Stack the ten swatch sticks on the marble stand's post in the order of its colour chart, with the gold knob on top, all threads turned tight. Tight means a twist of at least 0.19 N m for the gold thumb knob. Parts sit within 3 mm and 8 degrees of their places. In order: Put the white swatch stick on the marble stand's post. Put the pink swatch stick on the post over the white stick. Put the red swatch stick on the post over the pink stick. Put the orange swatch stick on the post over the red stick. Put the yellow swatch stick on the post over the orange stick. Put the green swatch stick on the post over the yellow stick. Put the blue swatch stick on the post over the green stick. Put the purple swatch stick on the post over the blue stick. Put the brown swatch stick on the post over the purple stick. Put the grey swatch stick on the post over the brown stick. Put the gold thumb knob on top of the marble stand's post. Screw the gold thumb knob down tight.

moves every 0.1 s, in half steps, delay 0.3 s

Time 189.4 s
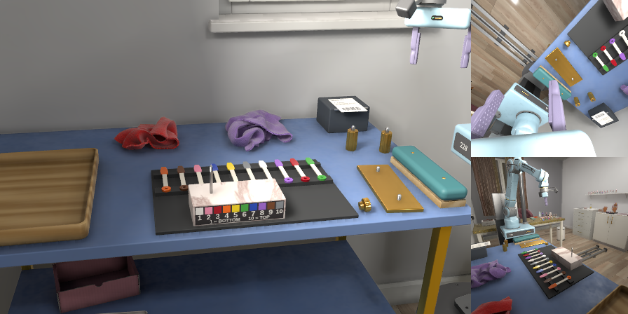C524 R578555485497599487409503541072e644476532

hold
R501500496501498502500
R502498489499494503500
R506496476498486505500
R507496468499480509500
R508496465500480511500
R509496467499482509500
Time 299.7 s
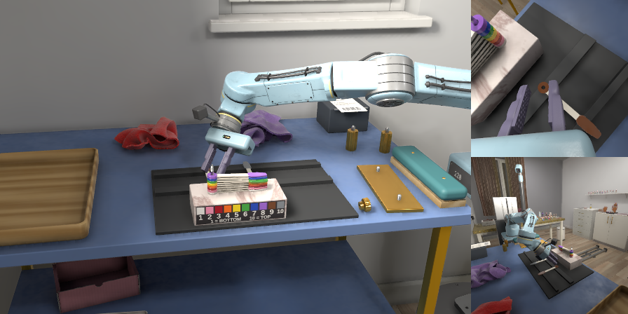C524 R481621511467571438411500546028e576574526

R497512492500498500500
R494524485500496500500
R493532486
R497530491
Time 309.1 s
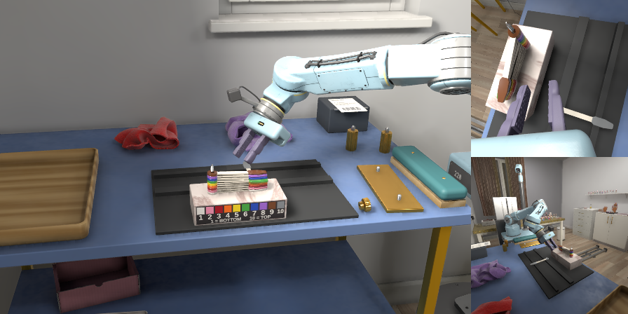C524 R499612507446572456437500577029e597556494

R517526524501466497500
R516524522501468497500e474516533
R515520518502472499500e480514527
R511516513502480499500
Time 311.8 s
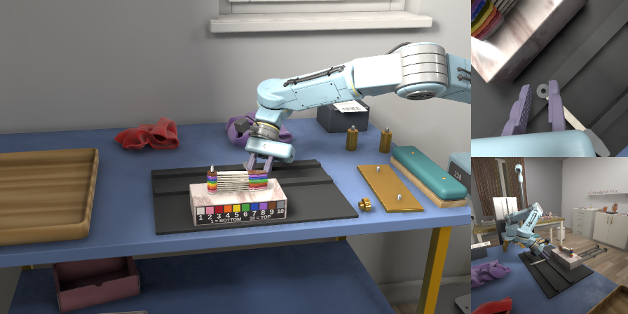C524 R505629512471574440410500544019e587564506

R500500500500500500504
hold
hold
hold
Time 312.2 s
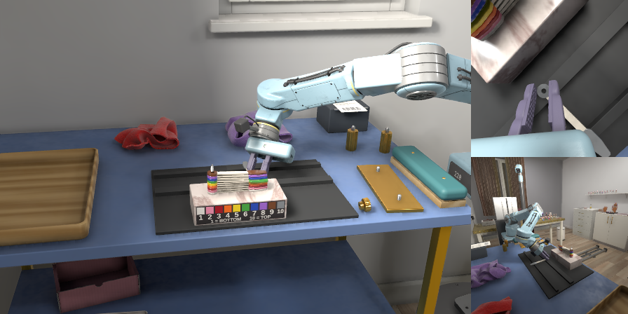C524 R505629512471574440410500544019e587564506

hold
R497482499500502500500
R497464497500506500500
R494448489500516500500
R489442483500528500500
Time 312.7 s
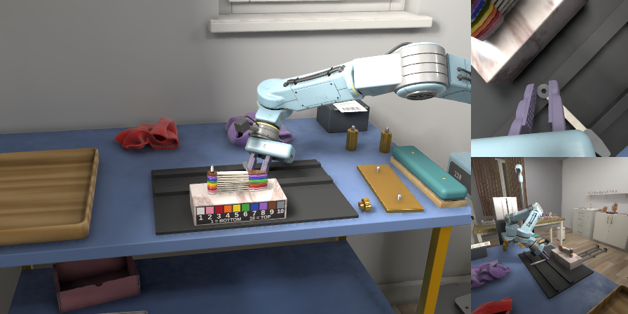C524 R504627512471574440410501544019e587563506

R487438477503534501500
R485438478503536501500e537478457
R485442478500536500500e534484460
R485450478498538501500e533488462
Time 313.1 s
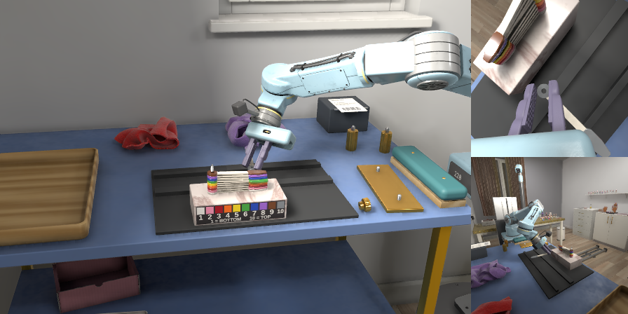C524 R502615508460574446420500560019e593556500

R487458477500538500500e531494463
R487468477501536502500e529502462
R486480480501536502500e525512463
R486490480500536500500
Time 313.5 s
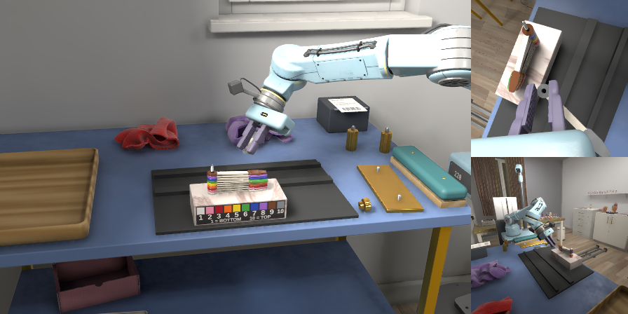C524 R500605504448574457437501577019e598553494

R487496477500536500500
R488498479500536500500
R488500479500538500500
R489500481500538500500
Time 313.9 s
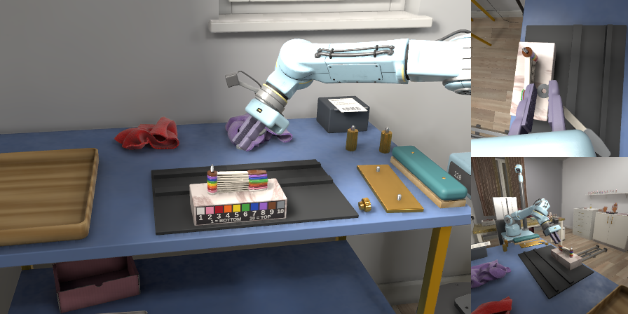C524 R496601499438574475463500593019e605556485

R491502480500536500500
R491500480500536500500
R489500476501538502500
R490500478502538499500
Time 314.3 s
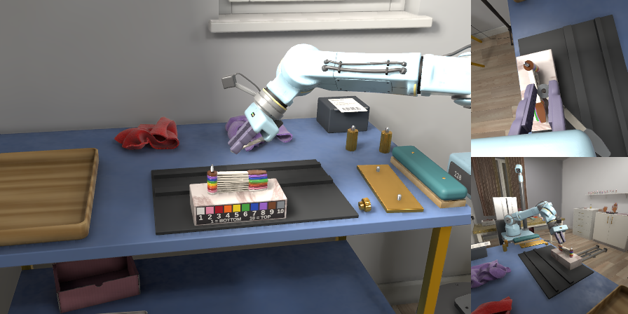C524 R494601495434575493490501599019e607562480

R491500480500536500500
R489500483500536500500
R491502480500536500500
R491502480500534500500
